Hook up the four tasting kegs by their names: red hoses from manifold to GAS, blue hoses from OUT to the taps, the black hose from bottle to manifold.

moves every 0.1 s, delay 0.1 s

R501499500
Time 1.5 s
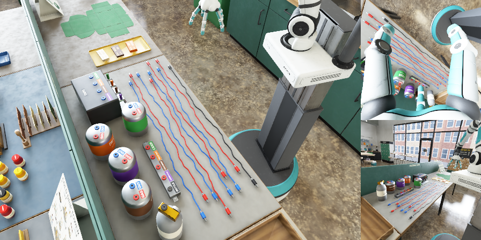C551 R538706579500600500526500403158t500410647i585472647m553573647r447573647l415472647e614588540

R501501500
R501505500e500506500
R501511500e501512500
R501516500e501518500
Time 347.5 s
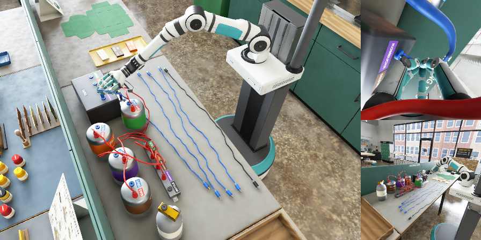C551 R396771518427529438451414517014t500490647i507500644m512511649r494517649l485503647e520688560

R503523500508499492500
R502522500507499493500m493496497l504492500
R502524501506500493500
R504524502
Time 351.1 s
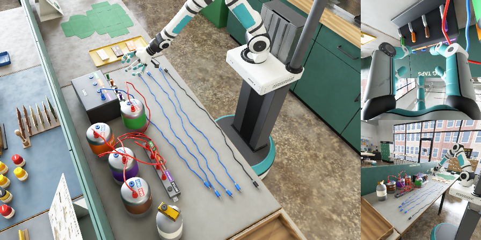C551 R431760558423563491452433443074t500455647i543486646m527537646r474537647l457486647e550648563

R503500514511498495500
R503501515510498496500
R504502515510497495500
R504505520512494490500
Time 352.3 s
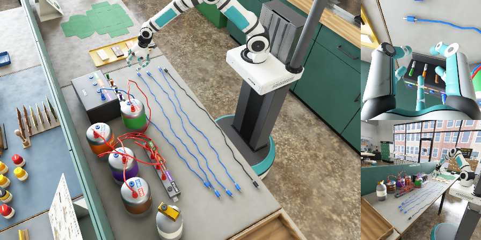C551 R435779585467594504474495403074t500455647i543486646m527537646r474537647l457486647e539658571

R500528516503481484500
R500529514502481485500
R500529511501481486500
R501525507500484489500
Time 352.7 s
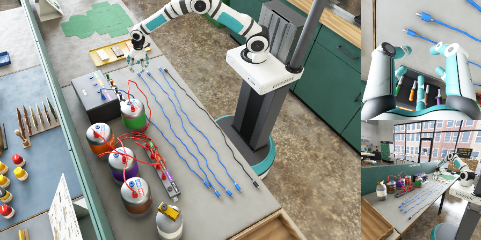C551 R435792592490599502503502400074t500455647i543486646m527537646r474537647l457486647e528674576

R501520504499489492500
R501514502499494496500
R501510501
R501504500
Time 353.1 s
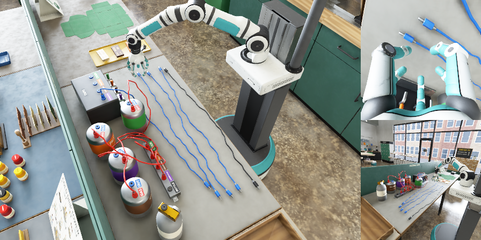C551 R435800594501600499518499402074t500455647i543486646m527537646r474537647l457486647e522687578

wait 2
R501499500
hold
R503504503500499500500t500503500i497501500m498498500r502497500l503501500
R506515510501497500500t500507500i494502500m496495500r504494500l506502500
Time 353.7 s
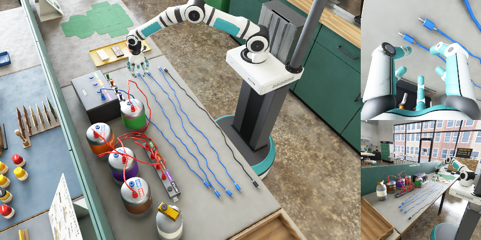C551 R435801594500600500518499402074t500455647i543486646m527537646r474537647l457486647e522688578

R508525515501495501500t500510500i491503500m494492500r506492500l509503500
R508529515500495501500t500511500i490503500m493491500r507491500l511503500
R507528511500496500500t500511500i489503500m493490500r507490500l511503500
R504523506t500511500i489503500m493490500r507490500l511504500
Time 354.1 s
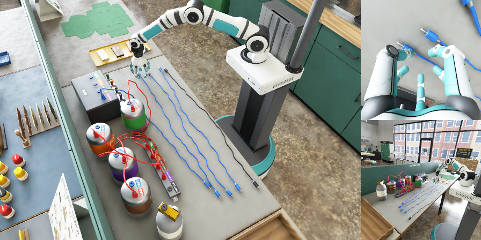C551 R437811600500600500524500403057t500464647i535489646m522530647r479530647l465489647e521692581

R502516501t500512500i489504500m493490500r507490500l512504500
R502509500t500512500i489504500m493490500r507490500l512504500
R502505500t500512500i489504500m493490500r507490500l512504500
Ri488504500m493490500r507490500l500500499
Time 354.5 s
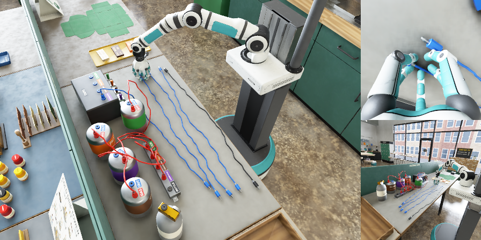C551 R438819601500600500526500403030t500478647i523493647m514519647r487519647l477493647e519697582

R503504499t500507499i495502500m496495500r504494499
R503504499t500505499i494502499m496495499r504495499
Rt500505498i495502497m495495496r506494496l509502498
Rt500512493i484505490m488486489r513485489l521506491
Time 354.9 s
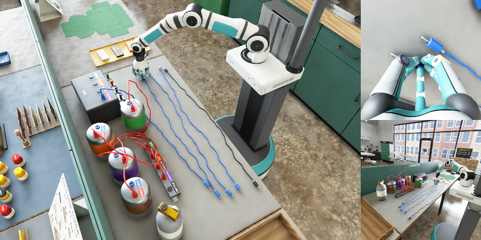C551 R438819601500600500526500403014t500486647i514496647m510512648r490512648l478493646e519697582

Rt500519487i476508482m482478480r519477480l530509483
Rt500521486i476508481m481476478r519476478l529509481
Ri481506485
Rl523507483
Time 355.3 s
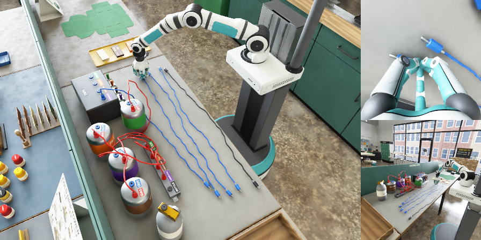C551 R438819601500600500526500403007t500489645i505498642m509508645r492509646l488497644e519698582

hold
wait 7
R502500500
R502495500
R501486500
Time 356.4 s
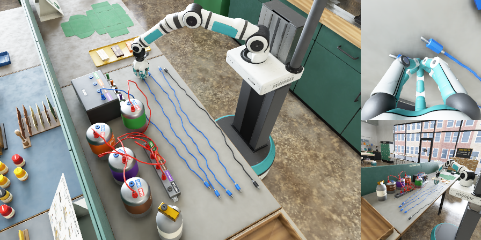C551 R438819601500600500526500403007t500489645i505498642m509508645r492509646l488497644e519698582

R500474498t500514491i487504491m486484486r515482485l517505489
R500468496501503502500t500508496i495502497m491491493r510489492l509502495
R500467495501510507500t500501500i505499503m497500499r503498499l499499501
R499466493501516511500t500504498i500500501m494496497r506494496l505501498
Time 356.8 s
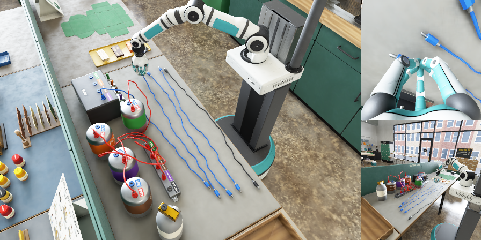C551 R437807600495600501519502402008t500489646i505498642m509508646r491509647l487497645e523686581

R498463491500519513500t500508495i495502497m490491493r510490492l511502495
R496462489499520515500t500509495r511489491l512502494
R495463487498520516500r511490492l511502494
R494464485497520516500m491491493r510490492
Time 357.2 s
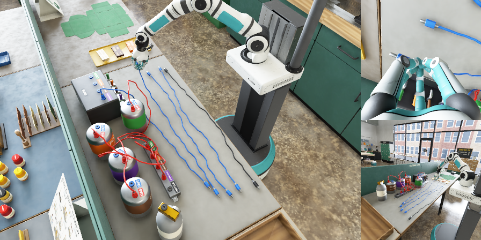C551 R435793596477597504492503400008t500488646i504498642m509508646r491509647l487497645e529673578

R493465484495519517500i496502498m491492493l510502495
R493466482494518518500t500508495r510491492
R492467480493517518500i497502498l509502495
R490469479491516518500t500508496m491492494r509491493
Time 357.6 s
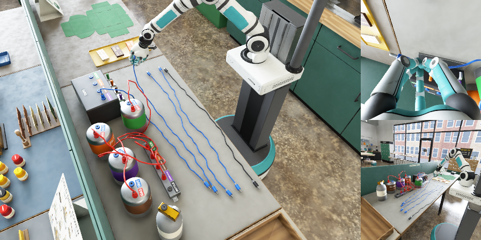C551 R431778588454588507465489407008t500488646i504498642m509508646r491509647l487497645e538660573

R489471478489515518500
R488473477487514517500
R487475475486513517500
R487478475486511517500i497501499l509502496
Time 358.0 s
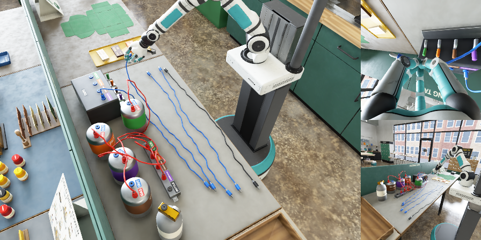C551 R425765579433574506451462421008t500489646i504499642m509508646r491509647l486497645e544653568

R487481476485509515500t500509495i496501498m490491493r510490492l511502495
R487484476484507513500t500510494i494502496m489490491r512488490l513503493
R486486476482506513500t500511493i493502495m488488490r513487489l514503492
R485487474479504514500t500512493i492503495m487487489r513486488l515504491
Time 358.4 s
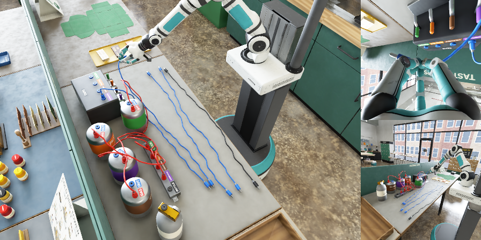C551 R418757568419559501453435440008t500489646i504498642m509508646r491509647l487497645e545652565

R484489473477503513500t500513492i491503494m486486488r514485487l516504490
R483492474476502511500i490504493r514484487l517504490
R482494474476500510500
R482497475475499509500
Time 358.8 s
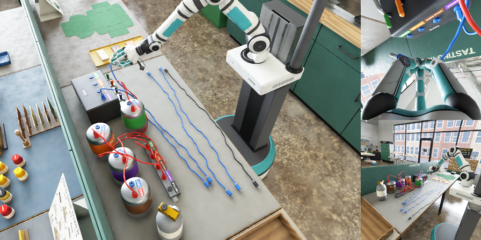C551 R410752555410541487465412469008t500489646i504498642m509508646r491509647l487497645e541656563

R482500476475498507500
R481503478475496506500r514485487l516504490
R481506479475495506500
R481508481475494505500
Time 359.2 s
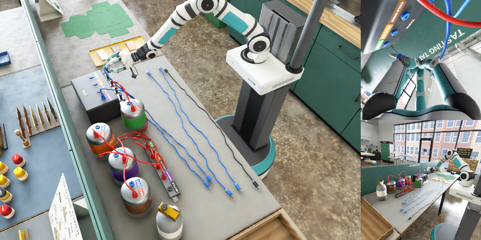C551 R401753544407523471475403503008t500489646i504498642m509508646r491509647l487497645e533665562

R481510482475493504500i491503493
R481511485477492503500i491503494
R484511488482493502500
R487510490488495502500
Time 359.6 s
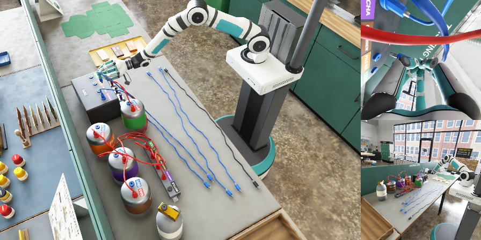C551 R392757536410505456477409535008t500489646i504498642m509508646r491509647l487497645e523681563

R490508492494497501500
R494505495l516504491
R498502498m487487489
hold
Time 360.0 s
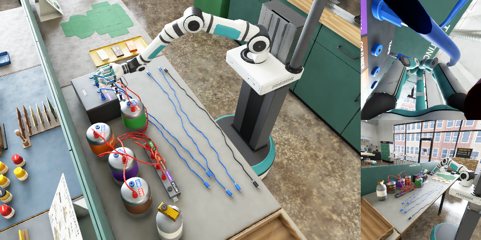C551 R388761533412501452477412541008t500489646i504498642m509508646r491509647l487497645e519692563

R501499500r514485488
Rt500512493l515504491
Ri492503494
Rr513486488
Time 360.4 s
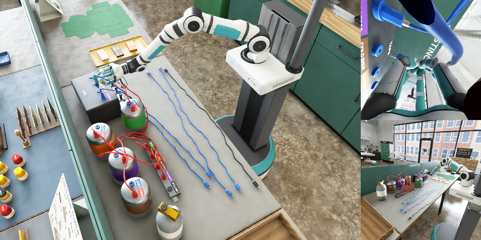C551 R388761533412501452477412541008t500489646i504498642m509508646r491509647l487497645e519692563

hold
R500503501i492503495m488488490
R499508502r513486489l514504492
R500508502
R501505501t500510494i495502496m489490491r511488490l512503493
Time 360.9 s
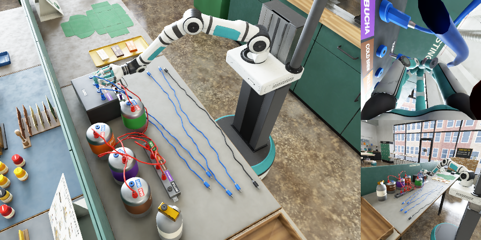C551 R387763533412501452477412541008t500489646i504498642m509508646r491509647l487497645e518694563

R502505500t500506497i499501500m492494495r508493494l507501497
R502506500t500505497i501500500m493496496r507494495l505501497
R502507499
R502508499l506501497
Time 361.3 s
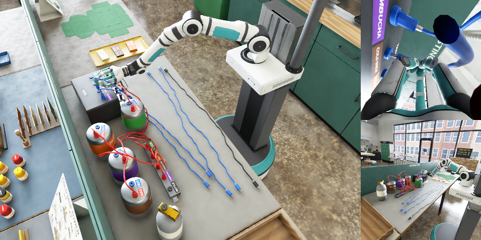C551 R387766533412501452477412541009t500488647i504498642m509508646r491509647l486497646e517696563

R502507499500501500500t500506497i500501501m492495496l507501497
R501506499t500508496i497501499m491492494r510490493l510501496
R502506499t500510495i495502497m489490492r511488491l512501494
R504506499t500510494i494502496m488488490r512487489l513501493
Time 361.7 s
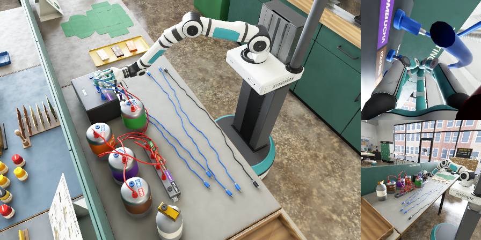C551 R387768533412500453478412541009t500489646i504499642m510509647r491510648l487498645e517698562

R504506501
R503504503i494501497m488489491r511487490
R501504504t500508495i495501498m489490492r510488491l511501494
R499504503i496501498
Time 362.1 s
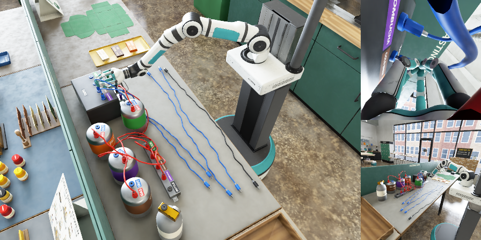C551 R388769533412500453478412541009t500490646i503500642m510509647r491510648l487499645e517698562

R500503501t500508496r510488492l510500495
R502503499t500507496i497500498m490491493r510489492
Ri498500499r509489492l509500496
R502503499t500506497m491492494r509490493
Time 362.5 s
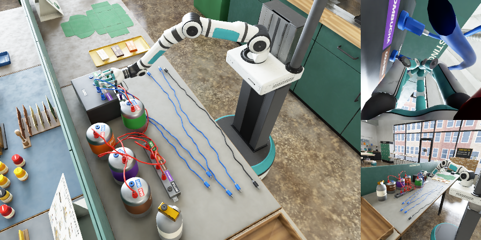C551 R387769533412500453478412541009t500490646i503500642m510509647r491510648l487499645e517699563

Ri499499500r508491493l508499497
Rt500505497i500499500m491493495r508491494l507499497
R502504501i501499501m492494496r507492495l506499498
R502507500504500493500t500504498i502499501m493495496r506493495l505499498
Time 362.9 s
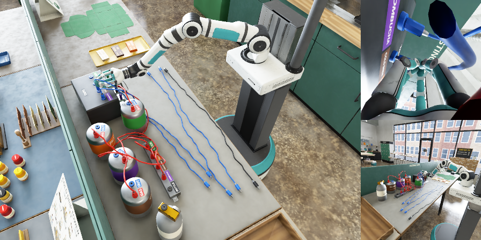C551 R387769533412500453478412541009t500490647i503500642m510509648r491510648l487499646e517699562

R502511499508499487500t500503498i502498502r506494496l504498499
R502515499510499484500i503498502m493496496
R502519499511500483500t500502499m493496496r505493496l503496499
R502521499511500483500i503497503r504492496
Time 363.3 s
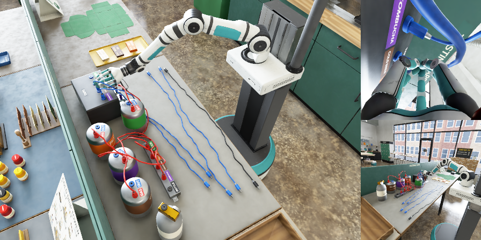C551 R387771532414519453464412531012t500490646i504501642m511511649r493514649l487504645e518694562

R503523500510500483500i502497502m492494495r503489495l503492500
R502525501509500485500
R502526502508501488500i503495502m492494495r502488495l502489501
R504527504505501491500i503495503m492494496r501488496l501489502
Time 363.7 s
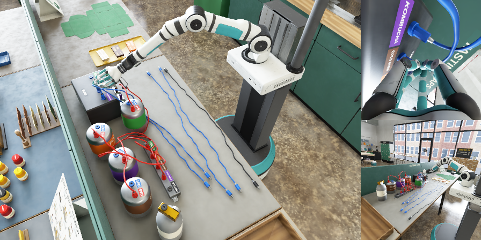C551 R387772531419539456449416520012t500493645i504503642m513512649r495517649l488508643e520689561

R506527505t500498501r501488496
R503516504t500499500i502495503m491493495r502487495l503488502
R500507503r502486495
R499506502r502487495
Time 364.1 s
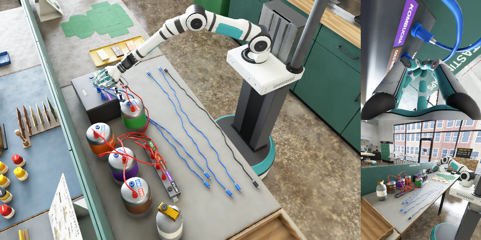C551 R388773531420543457446418519013t500492645i505502643m513511649r495517649l488508643e520688560

Rt500502499i501497501m491493495r503487495
Rt500505498i499498500m490493494r504486494l505492499
Ri498499499m489492494r505486493l506492499
R501509501m490492494r505487493l504497499
R501504501t500497500i506497502m495499497r500494496l497495501
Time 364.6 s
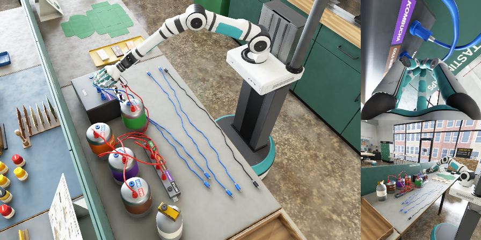C551 R387772532421544457445419519012t500490646i505500643m512510648r494515649l488505644e520687560

R500498501t500480501i523491504m506514499r488508499l481490503
R501496501t500468500i535487504m514525499r481520498l470487503
R502496501i535489503m516528500r480522499l469486503
R504495502t500478499m516528500r487517499l481487501
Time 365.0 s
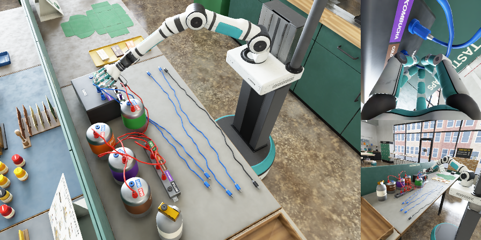C551 R387771532421545458444419518031t500475647i520493646m514515645r486520647l475498646e521686560

R507493503t500491500m515527501l492492500
R513492506t500497500m514525501
R520490510m514525502r499501500l500499500
R527487514m514524502
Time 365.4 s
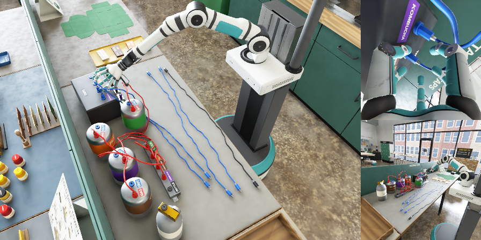C551 R390772534422546458443420518069t500454647i542486646m522529643r474536646l457486647e522682561

R533486517m514525502
R541494521m501501502
R543496522501500500500m494489501
R538494521505500501500m492485501
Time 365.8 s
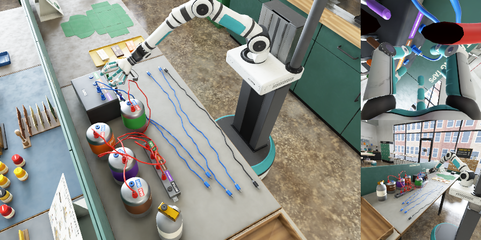C551 R404767541421545458444419518086t500455647i543486646m535552645r473537646l457486647e529670565

R531491517510500502500m494490500
R525490515517500502500
R522490514523501503500
R521490514526500502500
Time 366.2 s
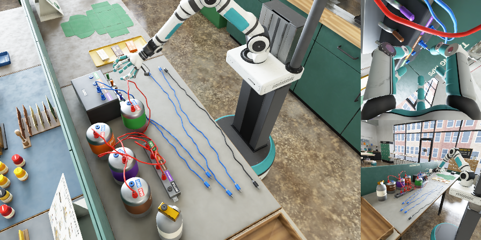C551 R418764549420549466447416506075t500455647i543486646m527538646r473537646l457486647e538659567

R521491516526499500500
R520492518526497498500
R519494519525496496500
R518495520523496495500
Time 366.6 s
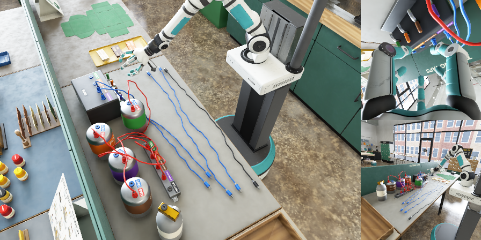C551 R427760557420558485448420472075t500455647i543486646m527537646r473537646l457486647e548650564

R517497520521495494500
R515498519517495493500
R512500517513495493500
R510501515511495494500
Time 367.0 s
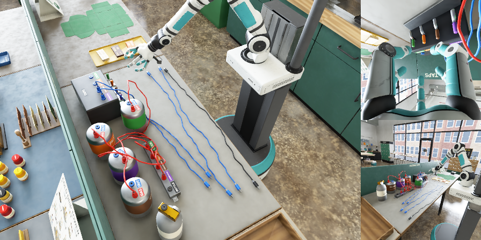C551 R435759566426567499445437445075t500455647i543486646m527537646r473537646l457486647e554646564

R509501515510495494500
R511503517510494492500
R514508523513490488500
R515513527514487485500
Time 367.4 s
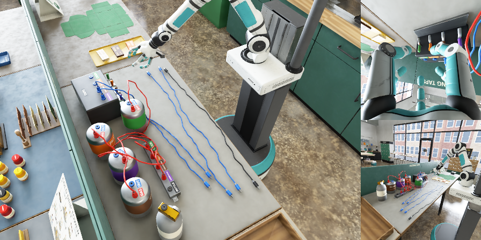C551 R439761573433574504444453431075t500455647i543486646m527537646r473537646l457486647e555645566

R515517527512485484500
R514519526511483484500
R513522524510482483500
R511524522508482483500
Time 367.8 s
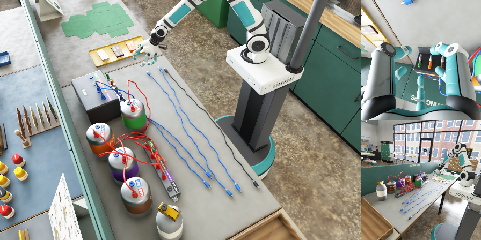C551 R446769584451587506454481413075t500455647i543486646m527537646r473537646l457486647e552647570

R510526520506482483500
R509527518505481484500
R507528516504480484500
R506529514502480485500
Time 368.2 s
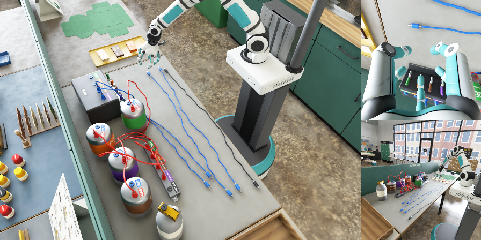C551 R451781593473596505479499402075t500455647i543486646m527537646r473537646l457486647e544654575

R505530512500480486500
R505528509499482487500
R503524505499486490500
R502519503500490494500
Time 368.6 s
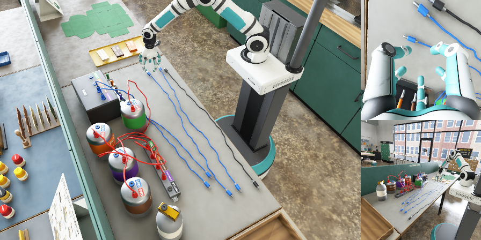C551 R453794598495600500509501400075t500455647i543486646m527537646r473537646l457486647e533667579

R502513501
R501507500
R501503500
hold
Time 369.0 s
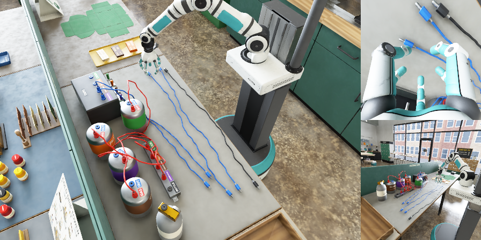C551 R454801599500600500518500402075t500455647i543486646m527537646r473537646l457486647e530673580

hold
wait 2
R502498499
hold
hold
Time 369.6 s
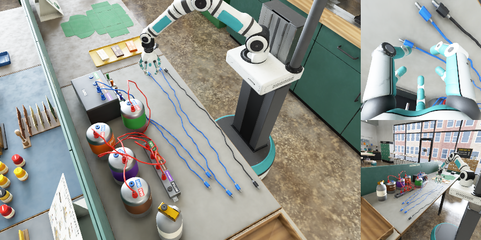C551 R454801599500600500518500402075t500455647i543486646m527537646r473537646l457486647e530673580

hold
R502511504500496500500t500503500i498501500m499498500r501498500l503501500
R504523508500492500500t500507500i494502500m497495500r503495500l506502500
R505529509499491500500t500510500i491503500m495492500r505493500l509503500
R504529508499493501500t500511500i489503500m493491500r507491500l511503500
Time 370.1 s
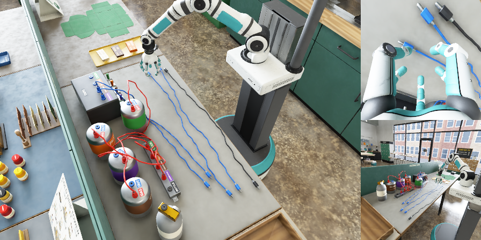C551 R454807601500600500523500403071t500458647i541487646m526536646r474535646l459487647e528676582

R503525505500496501500t500511500i489503500m493491500r507491500l512504500
R503519502501498500500t500511500i489503500m493491500r507491500l512504500
R502512500t500511500i489504500m493490500r507491500l512504500
R501507499t500512500i488504500m493490500r507490500l512504500
